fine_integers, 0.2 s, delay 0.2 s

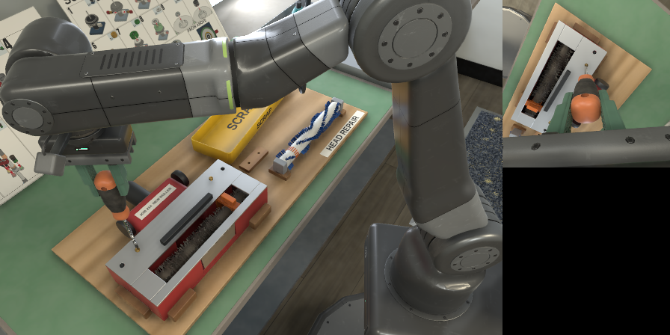R 611 83 1124, 0 0 -100, 98 19 0, 31. Base. Camera 306 434 1600, 15 -66 -74, -98 -19 -3
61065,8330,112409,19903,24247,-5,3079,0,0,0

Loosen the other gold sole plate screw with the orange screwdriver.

60998,8347,111925,26889,16281,-30,2164,1,16,0
